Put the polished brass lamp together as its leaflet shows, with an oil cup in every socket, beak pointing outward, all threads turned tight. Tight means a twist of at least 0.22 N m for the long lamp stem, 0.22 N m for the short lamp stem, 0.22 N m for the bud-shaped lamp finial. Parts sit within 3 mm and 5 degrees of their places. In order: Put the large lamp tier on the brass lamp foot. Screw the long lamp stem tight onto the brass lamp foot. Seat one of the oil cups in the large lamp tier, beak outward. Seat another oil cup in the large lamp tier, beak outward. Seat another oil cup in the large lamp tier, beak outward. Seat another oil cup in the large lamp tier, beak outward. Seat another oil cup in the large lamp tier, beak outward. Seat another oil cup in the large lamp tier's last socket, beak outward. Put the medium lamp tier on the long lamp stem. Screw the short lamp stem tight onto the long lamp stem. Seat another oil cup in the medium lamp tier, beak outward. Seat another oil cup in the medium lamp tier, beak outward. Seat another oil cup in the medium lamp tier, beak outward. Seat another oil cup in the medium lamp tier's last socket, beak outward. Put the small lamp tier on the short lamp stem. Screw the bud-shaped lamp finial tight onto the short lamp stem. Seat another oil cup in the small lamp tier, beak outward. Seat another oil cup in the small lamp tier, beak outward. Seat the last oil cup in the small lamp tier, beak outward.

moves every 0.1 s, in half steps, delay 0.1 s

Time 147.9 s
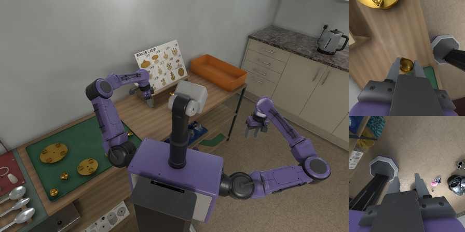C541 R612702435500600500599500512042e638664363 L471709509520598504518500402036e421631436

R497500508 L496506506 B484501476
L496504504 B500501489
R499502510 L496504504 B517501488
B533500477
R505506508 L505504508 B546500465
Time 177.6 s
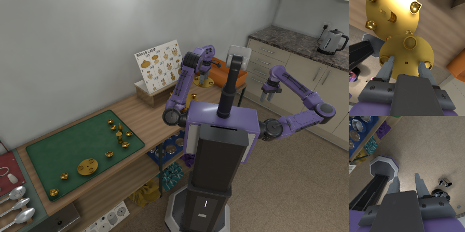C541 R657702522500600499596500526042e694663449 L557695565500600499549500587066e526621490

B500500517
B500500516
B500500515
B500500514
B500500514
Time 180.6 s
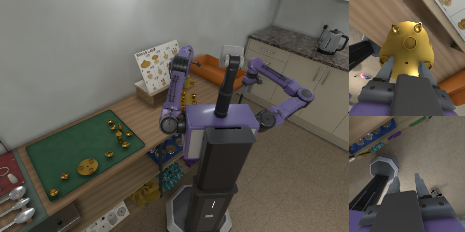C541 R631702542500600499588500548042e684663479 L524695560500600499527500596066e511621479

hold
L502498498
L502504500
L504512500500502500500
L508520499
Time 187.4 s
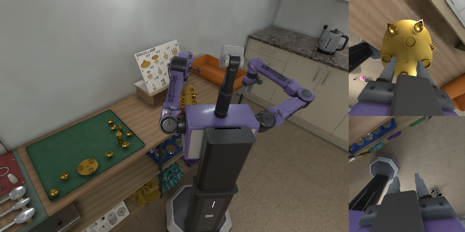C541 R631702542500600499588500548042e684663479 L525704560499600500529500596056e510623482

L418468500500482500500
L384478498500472500500
L355488492500460500500
L343494487500452500500
L338500477500444500500
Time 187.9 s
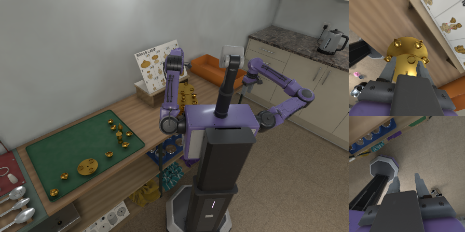C541 R631702542500600499588500548042e684663479 L502699560500600500509500600056e501619479

L339506469498440500500
L341510459500434500500
L344514449500430500500
L349518436500426500500
L354522426500424500500
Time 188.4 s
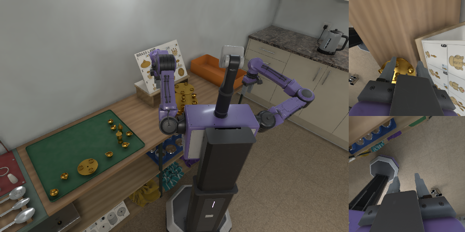C541 R631702542500600499588500548042e684663479 L471701551501600500464500593056e492617475

L364526415500420500500e466486472
L371530405500418502500e470486470
L380532394498418502500e476486468
L390536384498420502500e482488469
L401538375500424500500e488488469
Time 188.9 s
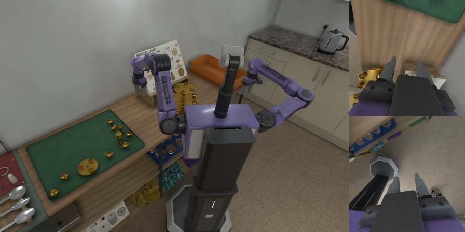C541 R631702542500600499588500548042e684663479 L445707532500600500420500560056e486615469

L410540368500426500500e490488469
L422542363500430500500e496490476
L432546358498432500500e507494491
L442546354498438502500e516498505
L449548351498442502500e515502513
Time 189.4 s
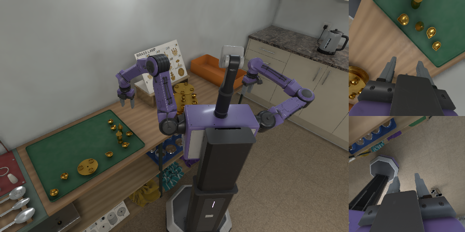C541 R631702542500600500588500548042e684663479 L429716505501600501401501515056e485613465

L457546353498448502500e505504510
L466544356500454500500e495506510
L475540371500464500500e489508509
L482534391500474500500
L488526419498484502500
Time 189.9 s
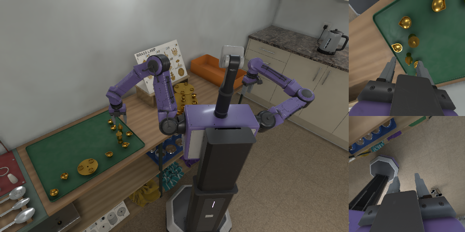C541 R631702542500600500588500548042e684663479 L422725477501600501401501484056e484614466

L494518442
L496510466
hold
hold
hold
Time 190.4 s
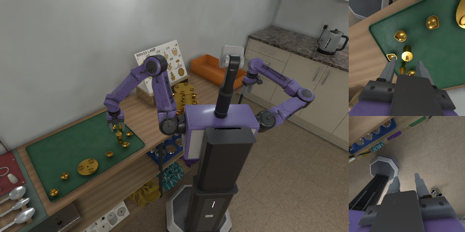C541 R631702542500600500588500548042e684664479 L421727470500600500402500481056e482614465

hold
L500518500
L500538498
L500560498
L498570498
L498572500
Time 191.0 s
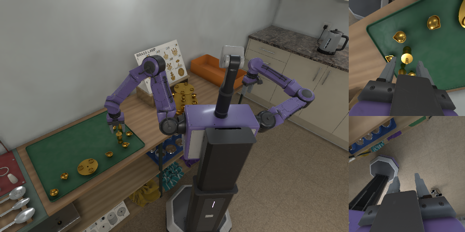C541 R631702542500600500588500548042e684664479 L421732470500600500402500481056e478615466

L500570500
L500558500
L500544500500500500500
L500526500
L500512500500500500474
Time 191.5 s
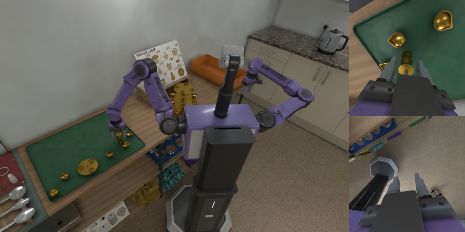C541 R631702542500600500588500548042e684664479 L421745470500600500402500481056e467621468

L500504500
L500502500
hold
hold
hold
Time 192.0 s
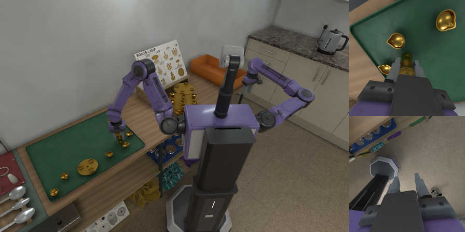C541 R631702542500600500588500548042e684663479 L421746470500600500402500481036e467621468

hold
L500502500500500500492
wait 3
L500480500
L500456502500502498500
L503416510500508498500
L510388521500516500500
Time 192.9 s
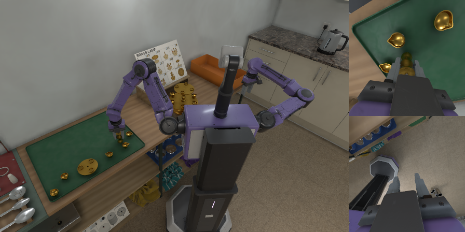C541 R630702542500600499588500548042e684664479 L421743470500600500402500481035e469620468

L521372549500524500500
L532372580500528500500
L546386609500532500500e613484516
L555404628500534500500e604496521
L570422637500538500500
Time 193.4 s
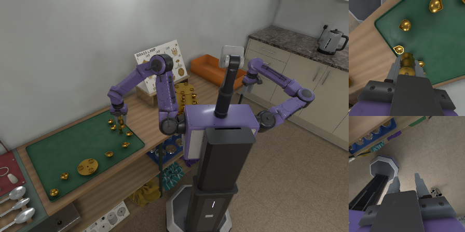C541 R631702542500600500588500548042e684663479 L427718485500600500400500501035e493613468

L578432643500542500500
L586440640500544500500
L594444638500546500500
L602448633502546500500e540502497
L609450631502548500500
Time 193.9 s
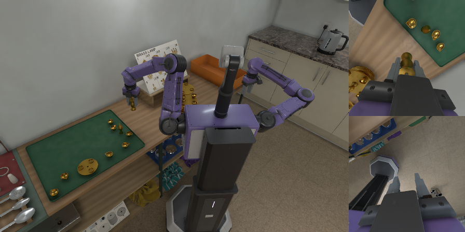C541 R631702542500600499588500548042e684663479 L444706513500600499405500530035e506614470

L617454624502550498500
L625456618500550498500
L632462611500550498500e522506504
L640466604500550500500e506502502
L645470596502548500500e498500502
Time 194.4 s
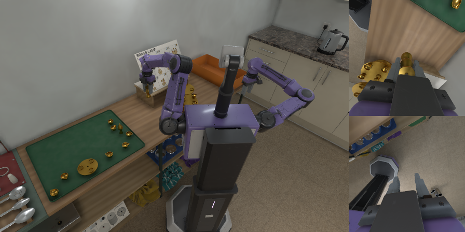C541 R631702542500600499588500548042e684663479 L468699537500600499420500560035e511615471

L651472590502548498500e494502506
L654476579502546498500e499508514
L660480573502544498500e499512520
L663486565502540498500e498516524
L660488557502536498500e506520530
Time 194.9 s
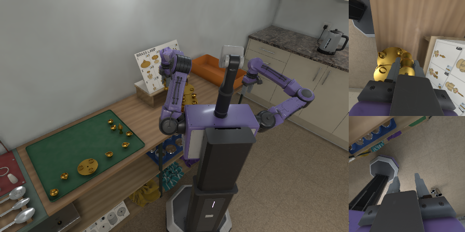C541 R631702542500600499588500548042e684663479 L498695553499600499443500582035e511617473

L648492546502530498500e510522529
L627494533502524498500e510520529
L598496523e508518524
L569496515e507514518
L541496507
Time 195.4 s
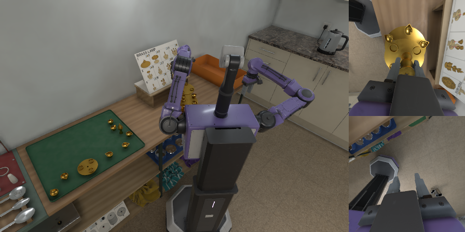C541 R631702542500600499588500548042e684663479 L522694560500600499456500590035e513621479

hold
hold
L502496500
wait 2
L502506500500502502500
L504514500
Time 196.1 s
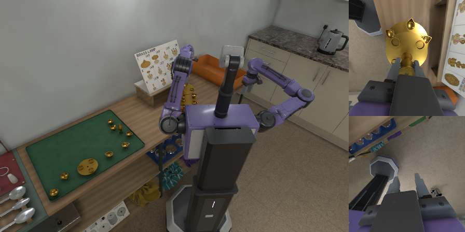C541 R631702542500600499588500548042e684663479 L525694561500600500456500590035e514622479

L504520500
L504520500
L502516498
L500510498
L500506498
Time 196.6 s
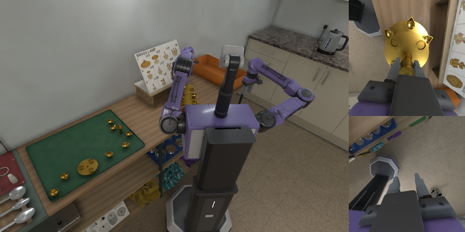C541 R631702542500600499588500548042e684663479 L525698561499600500457500590035e515622480

hold
hold
hold
L502500500500524500500
L502500500500550500504
L502500500500590500500
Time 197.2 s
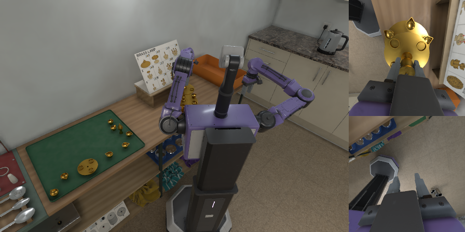C541 R631702542500600500588500548042e684663479 L525699560499600500461500592035e514622480

L502500500500618500500
L502500502500638500500
L502500502500648498500
L502500502500650498500
L504500502500652500500e437508516
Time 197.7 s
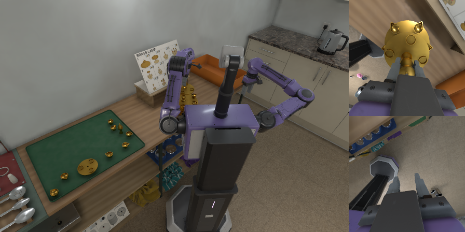C541 R631702541500600500588500548042e684663479 L525699560500600501543500590035e505622482

L502500502500652500500
L502500502500652500500
L504500502498650500500
L504500502500650500500
L504500502500650500500e443528522
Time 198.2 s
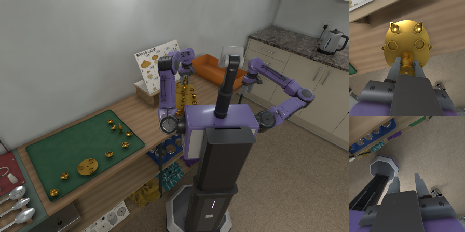C541 R631702541500600500588500548042e684664479 L525699560500600501600500508035e493625485

L504500502500652500500
L504500502500652500500
L504500502498652500500
L504500502498652500500e454540523
L504500500498652500500
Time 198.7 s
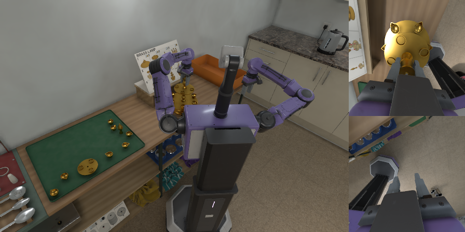C541 R631702542500600500588500548042e684664479 L525699560500600500557500418035e483631489

L504500502500650500500
L504500502500650500500
L504500502500650500500e467546522
L502500502500652500500
L502500502500652500500
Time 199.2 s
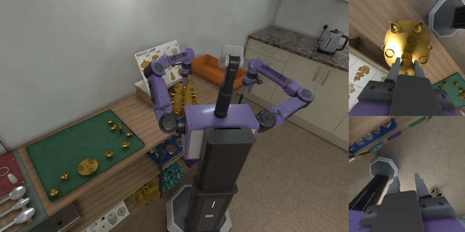C541 R631702541500600500588500548042e684663479 L525699560500600500467500406035e477637492

L502500502500652500500
L502500502500652500500e479548520
L504500502500652500500
L504500502500650500500
L504500502500650500500e487550517
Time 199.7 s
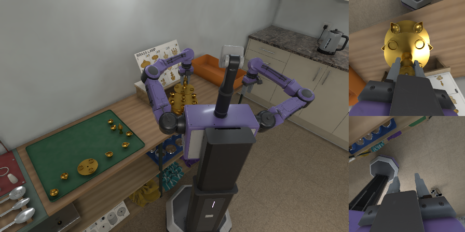C541 R631702542500600500588500548042e684663479 L525699560500600500400500492035e471648496

L504500502500650500500
L504500502500648500500
L504500502500628500500
L504500502500602500500
L504500502500564500500
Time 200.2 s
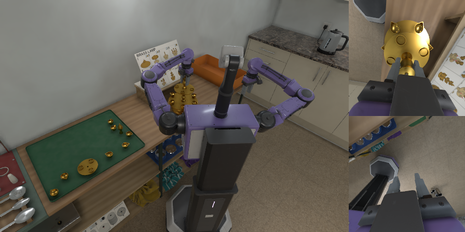C541 R631702542500600500588500548042e684663479 L525699560500600500438500578035e469656499

L504500502500534500500e500518506
hold
hold
hold
hold
